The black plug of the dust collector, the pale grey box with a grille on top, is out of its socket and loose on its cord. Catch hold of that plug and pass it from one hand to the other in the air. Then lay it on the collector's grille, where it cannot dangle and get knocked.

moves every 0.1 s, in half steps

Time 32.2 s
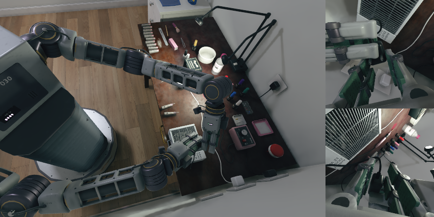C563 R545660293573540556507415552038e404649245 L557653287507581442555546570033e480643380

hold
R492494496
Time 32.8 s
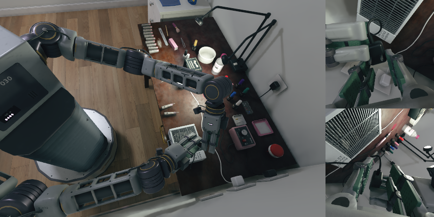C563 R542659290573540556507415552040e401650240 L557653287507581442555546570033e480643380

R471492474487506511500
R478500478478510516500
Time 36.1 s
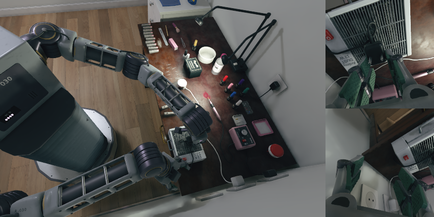C563 R526668262546588491557478579075e404627235 L551674300526596506477500597033e479644376

L499506503
L498506501
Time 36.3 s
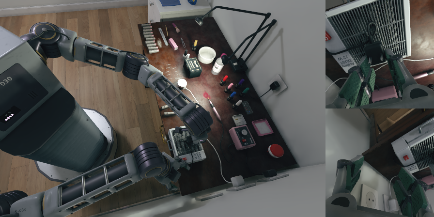C563 R526668262546588491557478579075e404627235 L552674301525597506477500597033e479645376

L497504499
L497496499
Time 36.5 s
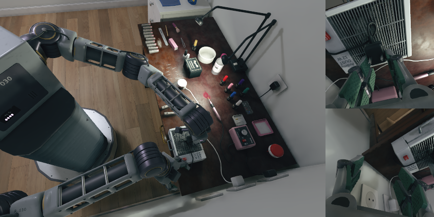C563 R526667262547588491557478579075e404627235 L552675301524597506477500597033e479645376

hold
hold
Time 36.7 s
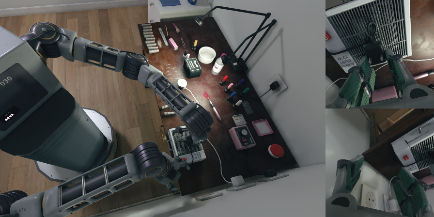C563 R526668262546588491557478579075e404627235 L552675301525597506477500597033e479645376

hold
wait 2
L496498499500500500523
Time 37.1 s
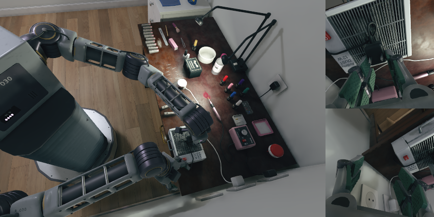C563 R526668262546588491557478579075e404627235 L552674301525597506477500597033e479645376

hold
hold
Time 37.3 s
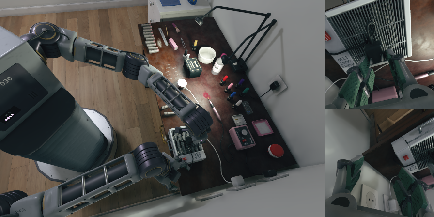C563 R526668262546588491557478579075e404627235 L551675301524597506477500597043e479645376

L498494501499500498500
hold
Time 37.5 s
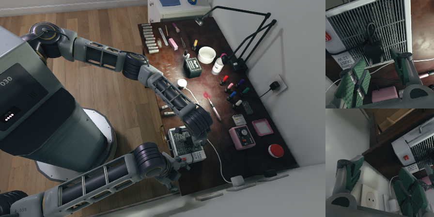C563 R526668262546588491557478579075e404627235 L551675300525597506477500597056e479645376

hold
L498494501
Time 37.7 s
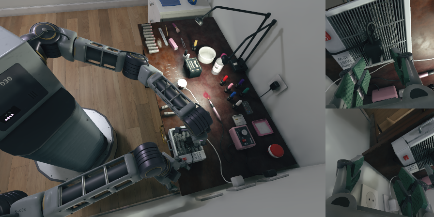C563 R526668262546588491557478579075e404627235 L552675301525597506477500597056e479645376

L496488499
L493478498
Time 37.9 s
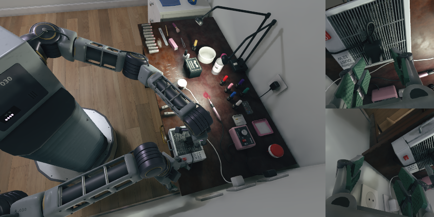C563 R526668262546588491557478579075e404627235 L552674301525597506477500597056e479645376

L493466498
L497454499500500500534
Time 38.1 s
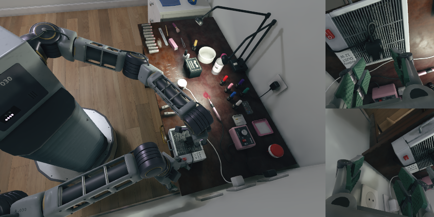C563 R526668262546588491557478579075e404627235 L551671300525597506477500597056e479643376

L503446497
L515440495
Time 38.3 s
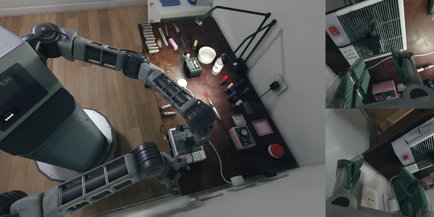C563 R526668262546588491557478579075e404627235 L552665300525597506477500597064e480641374

L530438495
L538440494
